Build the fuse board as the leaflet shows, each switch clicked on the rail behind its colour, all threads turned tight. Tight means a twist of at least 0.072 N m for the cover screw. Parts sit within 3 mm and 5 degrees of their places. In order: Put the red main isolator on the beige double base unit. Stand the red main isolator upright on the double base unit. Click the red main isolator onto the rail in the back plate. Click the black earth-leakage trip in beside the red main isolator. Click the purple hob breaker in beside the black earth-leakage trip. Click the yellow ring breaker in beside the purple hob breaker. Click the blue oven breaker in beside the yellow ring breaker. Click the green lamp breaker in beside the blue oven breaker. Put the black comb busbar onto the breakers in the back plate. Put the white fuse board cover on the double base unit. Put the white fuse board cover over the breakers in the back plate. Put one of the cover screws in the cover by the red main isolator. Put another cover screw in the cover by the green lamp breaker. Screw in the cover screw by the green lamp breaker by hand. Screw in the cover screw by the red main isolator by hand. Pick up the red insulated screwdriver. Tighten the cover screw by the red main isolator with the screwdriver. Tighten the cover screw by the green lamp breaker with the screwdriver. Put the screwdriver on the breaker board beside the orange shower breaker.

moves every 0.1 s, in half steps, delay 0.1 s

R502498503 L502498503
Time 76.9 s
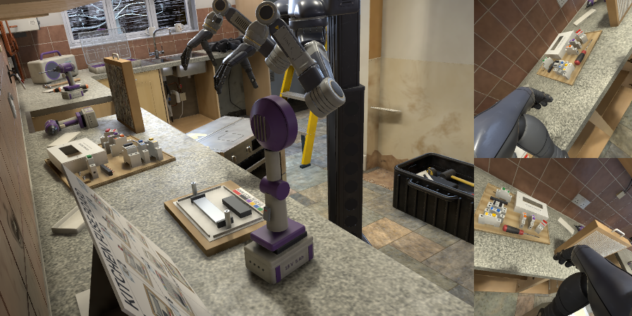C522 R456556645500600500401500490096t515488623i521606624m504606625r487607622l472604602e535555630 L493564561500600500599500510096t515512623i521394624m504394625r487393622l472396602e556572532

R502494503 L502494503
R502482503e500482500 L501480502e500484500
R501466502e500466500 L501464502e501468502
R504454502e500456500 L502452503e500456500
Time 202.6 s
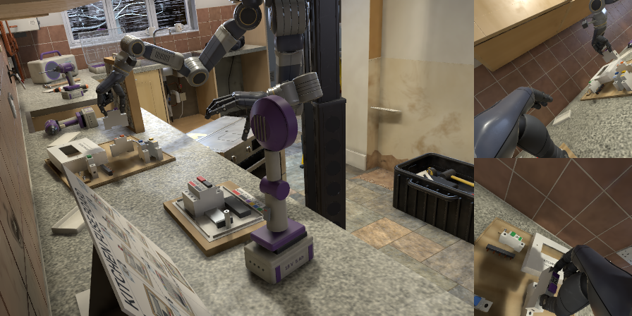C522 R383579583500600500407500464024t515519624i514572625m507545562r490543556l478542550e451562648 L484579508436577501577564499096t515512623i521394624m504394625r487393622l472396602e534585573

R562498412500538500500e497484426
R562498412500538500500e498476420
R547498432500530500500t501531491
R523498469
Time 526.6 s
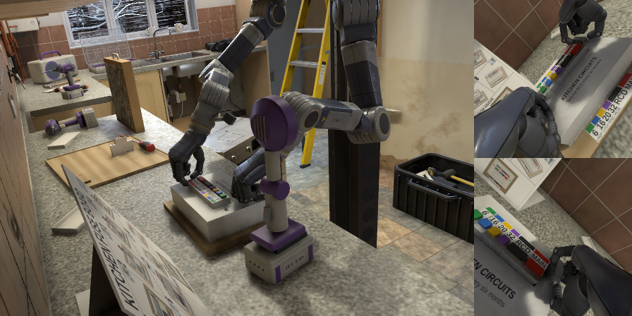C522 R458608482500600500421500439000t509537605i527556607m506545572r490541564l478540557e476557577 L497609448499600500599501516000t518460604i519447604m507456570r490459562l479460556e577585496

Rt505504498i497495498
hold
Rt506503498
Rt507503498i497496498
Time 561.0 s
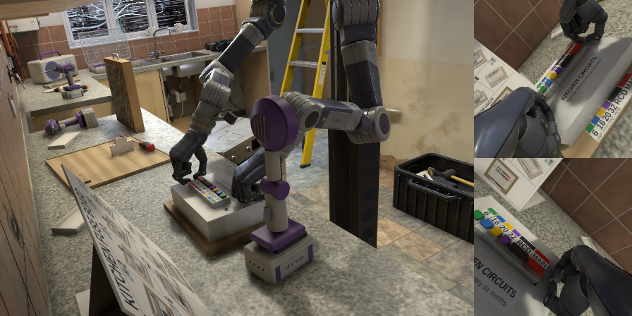C522 R458608482500600500421500439003t518535605i518560607m506545570r490541562l479540556e476558578 L497609447499600500599501516000t518460604i519447604m507456570r490459562l479460556e577585496

Rt491501500i509497500
Rt490503501i507496501
Rt495504500i503496500
Rt501505499i499494499
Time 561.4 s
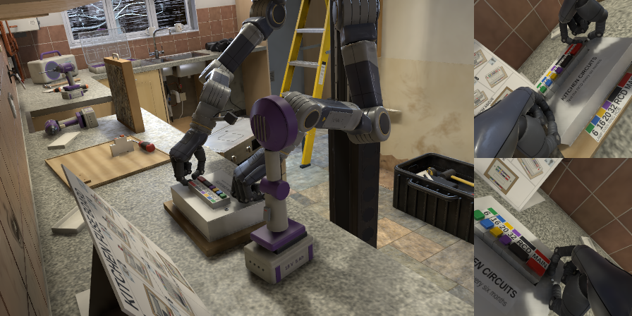C522 R458608482500600500421500439001t510535605i527558608m506545570r490541562l479540556e476558577 L497609447499600500599501516000t518460604i519447604m507456570r490459562l479460556e577585496

Rt505507498i496492497
Rt506507498i495492497
Rt505503499
Ri497496498
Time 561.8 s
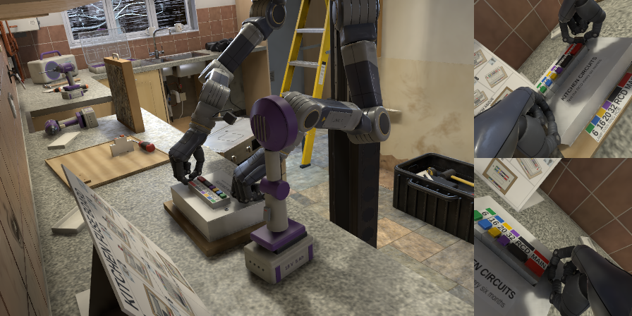C522 R458607482500600500420500439000t512543603i525553607m506545570r490541562l479540556e476557577 L497609447499600500599501516000t518460604i519447604m507456570r490459562l479460556e577585496

hold
Rt502499500i497497497
Rt503499500
Ri497497497
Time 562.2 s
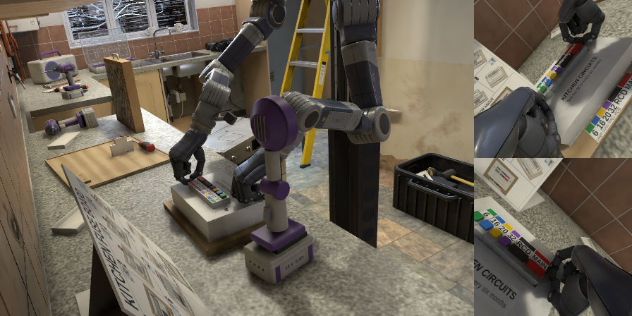C522 R458607481500600500421500439000t516543603i523554608m506545570r490541562l479540556e476557577 L497609447499600500599501516000t518460604i519447604m507456570r490459562l479460556e577585496

Rt503500499i498496497
hold
Rt502501500
Rt500493502i499503500
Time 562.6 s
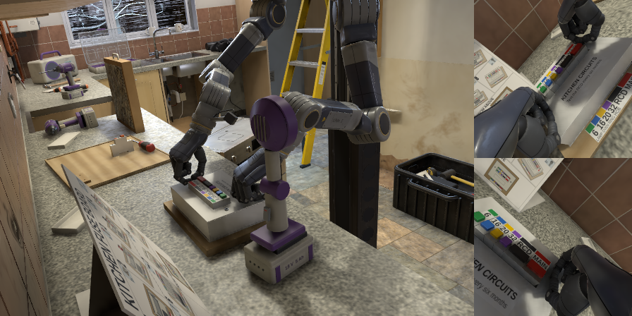C522 R458607481500600500421500439000t519542603i520555608m506545570r490541562l479540556e476557577 L497609447499600500599501516000t518460604i519447604m507456570r490459562l479460556e577585496

Rt500492502i498506500
Rt499493501i500506500
Rt496497501i504503500
Rt492500500i508499500
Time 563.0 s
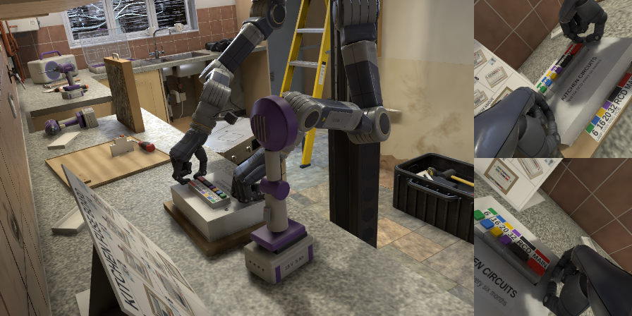C522 R458607482500600500421500439002t519535604i518560607m506545570r490541562l479540556e476558577 L497609448499600500599501516000t518460604i519447604m507456570r490459562l479460556e577585496

Rt490502500i508496500
Rt493503500i505495500
Rt498504500i500495499
Rt503506499i496493498
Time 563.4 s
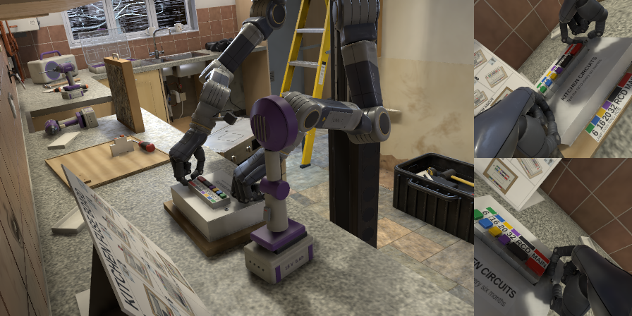C522 R458608482500600500420500440000t508537605i528557608m506545570r490541562l479540556e476558578 L497609447499600500599501516000t518460604i519447604m507456570r490459562l479460556e577585496

Rt506507498i495492497
Rt506504499
Ri497496498
hold
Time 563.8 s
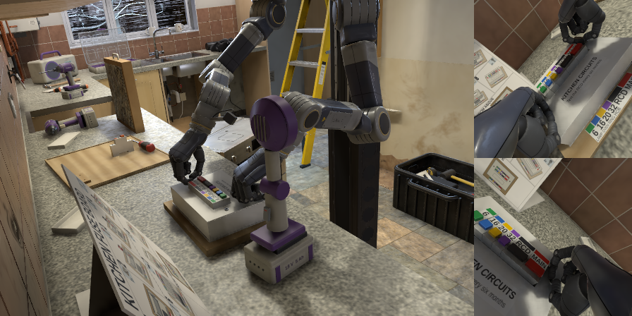C522 R458607482500600500420500439000t513543603i525553607m506545570r490541562l479540556e476557577 L497609447499600500599501516000t518460604i519447604m507456570r490459562l479460556e577585496

Rt502500500i497497498
hold
Rt503500499i497497497
Rt503500499
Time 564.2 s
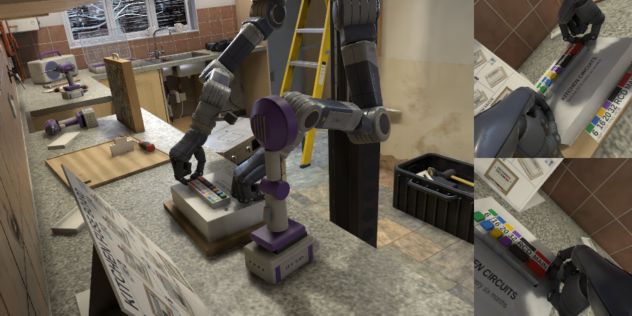C522 R458607481500600500421500439000t516543604i522554608m506545570r490541562l479540556e476557577 L497609447499600500599501516000t518460604i519447604m507456570r490459562l479460556e577585496

Rt503500499i498496497
hold
Rt500499500i500496498
Rt500495501i500501499
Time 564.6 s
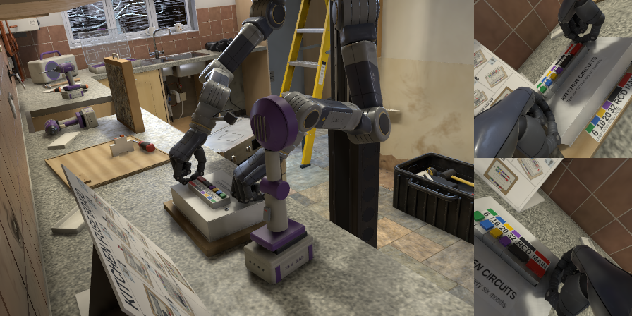C522 R458607481500600500421500439000t519542603i519555608m506545570r490541562l479540556e476557577 L497609447499600500599501516000t518460604i519447604m507456570r490459562l479460556e577585496

Rt500492502i499505500
Ri499506500
Ri500504500
hold
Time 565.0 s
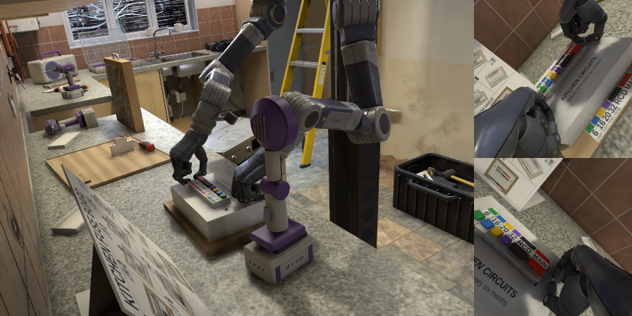C522 R458608482500600500421500439002t519535605i518560607m506545570r490541562l479540556e476558577 L497609448499600500599501516000t518460604i519447604m507456570r490459562l479460556e577585496

Rt499499500
Rt500499500
Rm500500501r500500501l500500501
Rt499499502i499501501m500499503r500500502l500499503
Rt499499502m500499504
Rt499499501m500500502r500500502
R500502500m500500501
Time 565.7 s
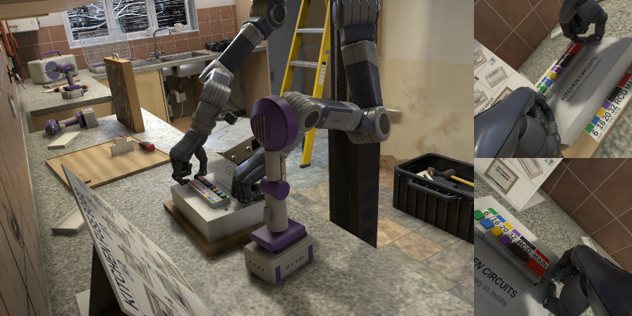C522 R458608482500600500421500439005t518533606i518562608m506544573r490541564l478539559e476558577 L497609447499600500599501516000t518460604i519447604m507456570r490459562l479460556e577585496

Rm500500501r500499501
hold
Rr500500501
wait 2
R503502501502500499500i500500499
hold
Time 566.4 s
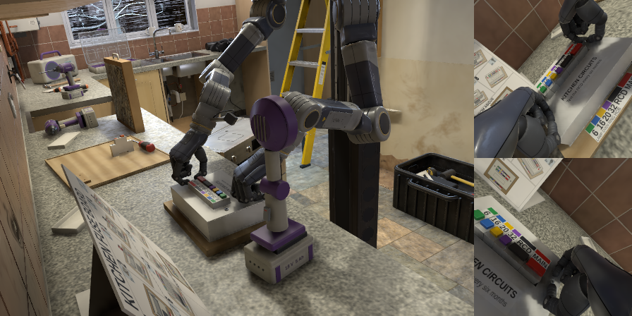C522 R458608482500600500421500439005t518533606i518562608m506543574r490540566l478539559e476558577 L497609447499600500599501516000t518460604i519447604m507456570r490459562l479460556e577585496

hold
hold
Rt500505500i500496500
Ri500496501
Ri500496501
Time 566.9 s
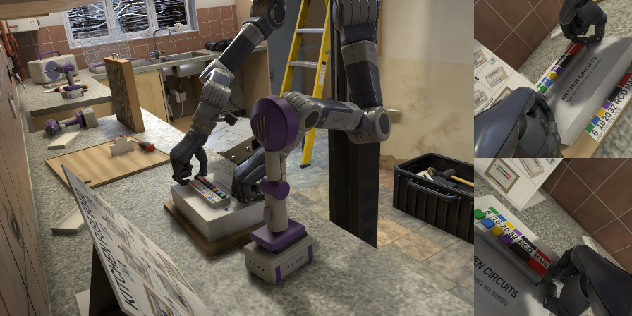C522 R458608482500600500421500439002t518535606i518560607m506543574r490540566l478539559e476557577 L497609447499600500599501516000t518460604i519447604m507456570r490459562l479460556e577585496

Ri501496500
Rt500496500i501495500
Rt500497500i500499500
Rt500500499i500498499m500500499r500500499
Rt500503498i500497498m500500497r500500497l501500497
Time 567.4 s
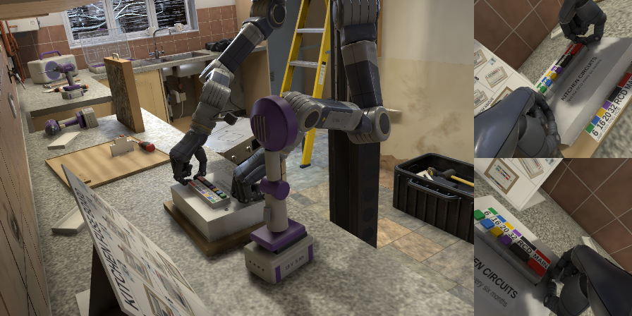C522 R458608482500600500421500439001t518534606i519556608m506544574r490540566l478539559e476557577 L497609447499600500599501516000t518460604i519447604m507456570r490459562l479460556e577585496

Rt500503498
Rt501504499i501495498m500500497r500500497
Rm500500497r500500497l500500498
Rm500500497r500500497l500500498
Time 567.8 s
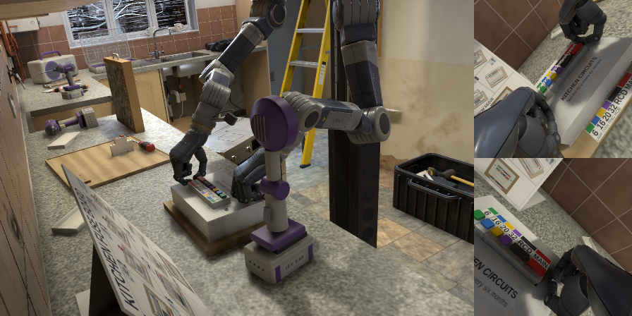C522 R458608482500600500421500439000t518537605i519556608m507544571r490540563l479539556e476557577 L497609447499600500599501516000t518460604i519447604m507456570r490459562l479460556e577585496

Rt500503499m500500497r500500497l500501498
Rm500500497r500500497l501501498
Rm500500497l500501498
Rm500500497r500501497l500501498
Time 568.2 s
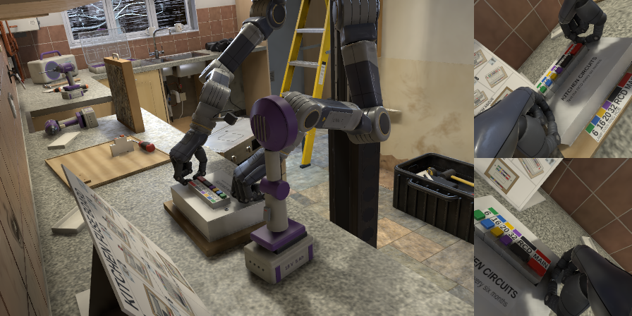C522 R458608482500600500421500439000t518537605i519556608m507544567r490540559l479540553e476557577 L497609447499600500599501516000t518460604i519447604m507456570r490459562l479460556e577585496

hold
Rm500501498l500501499
Rm500501498r499501499l500501499
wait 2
Rr500502499
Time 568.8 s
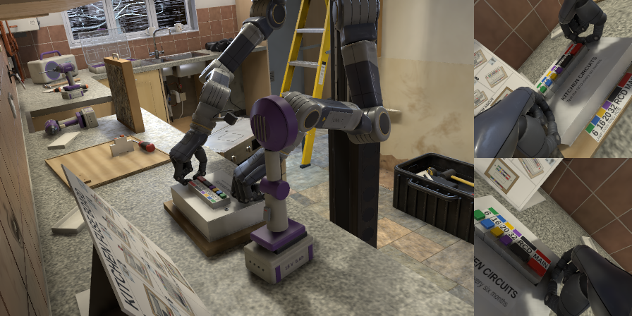C522 R458608482500600500421500439000t518537605i519556608m507545563r490543556l478542551e476557577 L497609447499600500599501516000t518460604i519447604m507456570r490459562l479460556e577585496

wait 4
Rt500502499i500499499m500500501r500500501l500500501
Rt500498500i500504500m500500502r500499502
Rt499497500i501505500m500500503r500499502l500499502
Rt496497500i504503500m500500503r500499502l501499502
Rt492500500i507500501r500500502l501499502
Rt491502500i508497501m500500502
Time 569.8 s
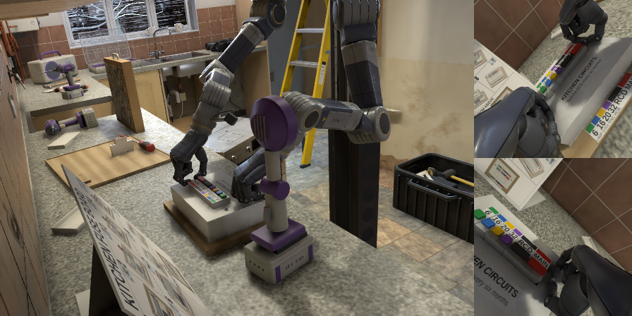C522 R459608482500600501421500439003t516535605i520560607m507545566r490542558l478541553e476557577 L497609447499600500599501516000t518460604i519447604m507456570r490459562l479460556e577585496

Rt494503500i505496500r500500501l500500501
Rt500504500i501496500r500500501l500500501
Rt504506499i497494499m500500501
Rt506507498i495492498r500500501
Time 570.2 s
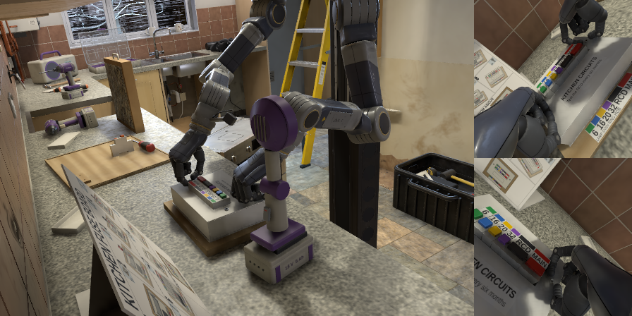C522 R458608482500600501420500440000t508537605i527556607m507545568r490542560l478541554e476557577 L497609447499600500599501516000t518460604i519447604m507456570r490459562l479460556e577585496

Rt505504499i496494498m500500501
Rl501500501
Rt505503499i497496498r500500501
Rt506503498m500500501
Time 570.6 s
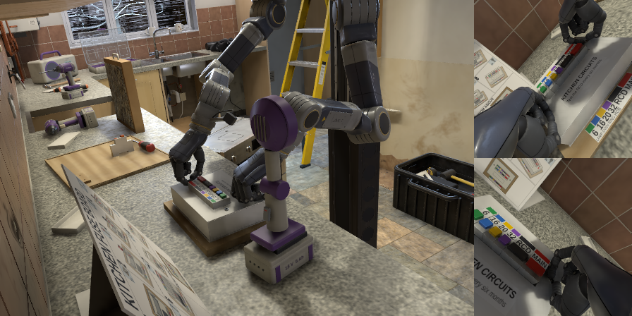C522 R458608482500600500420500439000t511540605i525554608m507545569r490542561l478541555e476557577 L497609447499600500599501516000t518460604i519447604m507456570r490459562l479460556e577585496

Rt507503498i497496497
Rt508503497i497496497
Ri497496497
Rt507505497
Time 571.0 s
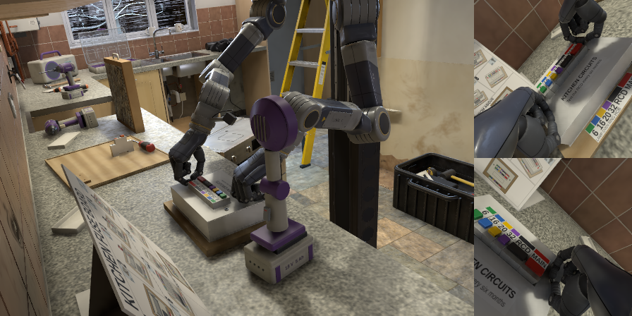C522 R458608482500600500420500439000t512539605i522555608m507545569r490542561l479541556e476557577 L497609447499600500599501516000t518460604i519447604m507456570r490459562l479460556e577585496

R506502498t506506497
Rt504499500i499502500
Rt503497499i499505500
hold
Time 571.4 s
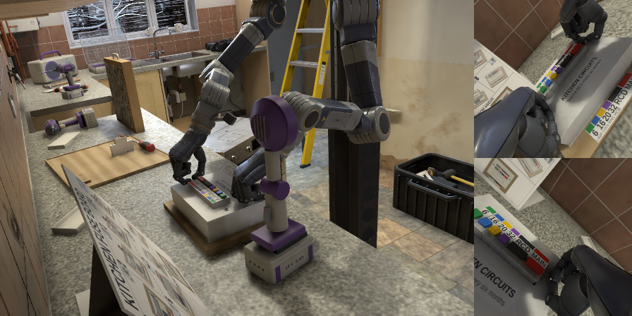C522 R458608482500600500420500439000t517537605i519556608m507545570r490542561l479541556e476557577 L497609448499600500599501516000t518460604i519447604m507456570r490459562l479460556e577585496

Rt498497500i502503500
Rt493499501i506501501
Rt490501501i509498501
Rt490503500i507497500
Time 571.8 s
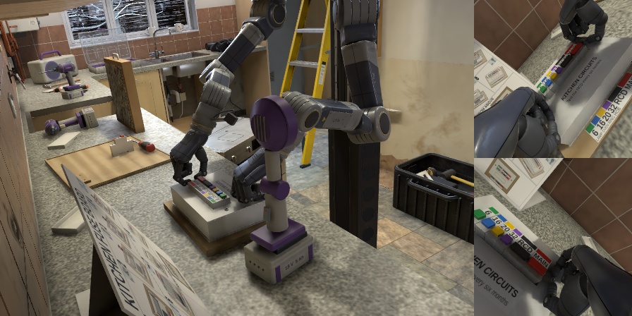C522 R459608482500600500421500439003t516534605i521560607m507545570r490542561l479541556e476557577 L497609447499600500599501516000t518460604i519447604m507456570r490459562l479460556e577585496

Rt496504499i503496500
Rt502506499i499494499
Rt506507498i496492498
Rt506505499
